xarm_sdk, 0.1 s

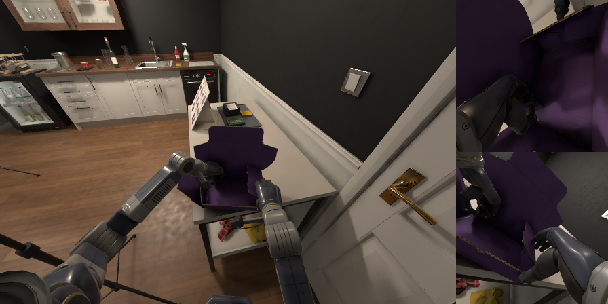R 451 -98 89, 47 0 -88, 88 0 47, 70, tips 15 0 126, 20 88 126, 4 82 125, -12 82 122, -28 84 109. L 552 83 35, 9 1 -100, -67 74 -5, 0, tips 14 -36 106, 20 -49 107, 7 -45 57, -10 -43 55, -22 -41 51. Base. Head 3 40. Camera 110 3 592, 77 4 -64, 5 -100 0
right.set_servo_cartesian([450.6, -98.4, 89.4, 152.1, 0.0, 89.9])
right.set_gripper_position(622)
right.move_thumb(15.1, -0.1, 125.9)
right.move_index(20.2, 87.9, 125.6)
right.move_middle(4.2, 82.4, 125.3)
right.move_ring(-12.3, 82.1, 121.6)
right.move_little(-28.0, 83.7, 109.4)
left.set_servo_cartesian([552.1, 82.7, 34.5, -176.9, 4.0, -137.4])
left.set_gripper_position(0)
left.move_thumb(14.0, -36.0, 106.4)
left.move_index(19.8, -49.5, 107.0)
left.move_middle(7.2, -44.6, 57.1)
left.move_ring(-10.2, -43.0, 54.8)
left.move_little(-21.9, -41.3, 50.7)
base.move(0.0, 0.0, 0.0)
head.move(2.9, 40.1)

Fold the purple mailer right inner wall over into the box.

right.set_servo_cartesian([457.5, -98.3, 85.6, 153.0, 0.0, 90.9])
right.set_gripper_position(567)
right.move_thumb(15.1, 3.9, 125.9)
right.move_index(21.2, 83.9, 125.6)
right.move_middle(4.2, 80.4, 125.3)
right.move_ring(-12.3, 81.1, 121.6)
right.move_little(-28.0, 83.5, 109.3)
left.set_servo_cartesian([552.3, 87.9, 13.8, -178.4, 1.4, -137.0])
left.set_gripper_position(2)
left.move_thumb(19.1, -47.7, 99.8)
left.move_index(21.4, -42.1, 101.3)
left.move_middle(6.5, -45.3, 63.1)
left.move_ring(-10.4, -42.9, 55.2)
left.move_little(-21.4, -41.3, 50.9)
base.move(0.1, 0.0, 0.0)
head.move(2.8, 40.1)
